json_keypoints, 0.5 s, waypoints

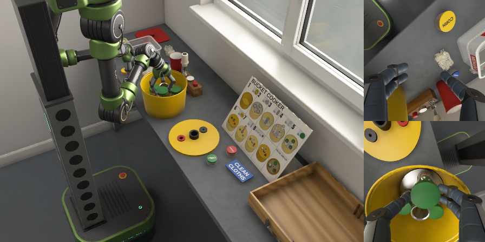R 380 -28 963, -1 -1 -100, -95 30 1, 49, tips 0 -32 145, 12 34 147, -12 34 147. L 359 279 918, 34 7 -94, 64 71 29, 65, tips 0 41 145, 12 -40 147, -12 -40 147. Base. Camera -252 -1405 2152, 35 65 -68, 88 -48 -1
{"right": {"points": [381.1, -27.4, 1083.0, 412.9, -38.6, 962.8, 347.2, -18.1, 963.2], "thumb": [0.0, -32.0, 144.7], "index": [11.5, 34.2, 146.8], "middle": [-11.5, 33.7, 146.7]}, "left": {"points": [317.9, 270.5, 1030.1, 386.0, 308.8, 929.7, 331.8, 248.4, 905.6], "thumb": [0.0, 41.4, 145.2], "index": [11.5, -40.3, 146.5], "middle": [-11.5, -40.4, 146.6]}, "base": [0.0, 0.0, 0.000]}

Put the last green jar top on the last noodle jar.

{"right": {"points": [384.2, -28.0, 1025.0, 405.5, -38.1, 904.3, 354.0, -21.8, 906.0], "thumb": [0.0, -11.5, 138.9], "index": [11.5, 15.1, 142.8], "middle": [-11.5, 14.8, 142.7]}, "left": {"points": [318.0, 270.3, 1030.1, 386.2, 308.9, 929.8, 331.8, 248.4, 905.5], "thumb": [0.0, 41.4, 145.3], "index": [11.5, -40.4, 146.7], "middle": [-11.5, -40.2, 146.6]}, "base": [0.0, 0.1, 0.000]}
